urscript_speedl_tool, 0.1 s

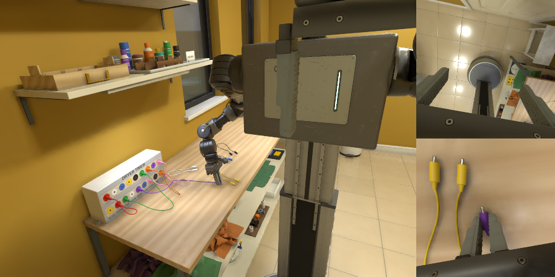R -1 701 1097, 19 98 -8, -41 0 -91, 11. L 121 76 182, 0 100 0, -85 0 52, 110. Base. Camera 717, -3 38 93, 100 8 0

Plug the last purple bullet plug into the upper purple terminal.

speedl(in_tool([-0.038, 0.041, -0.168, -0.12, 0.01, 0.61]), a=5) # right
rq_move(254) # right
speedl(in_tool([0.000, 0.000, 0.000, 0.00, 0.00, 0.00]), a=5) # left
rq_move(0) # left
set_base([0.000, 0.000, 0.00])
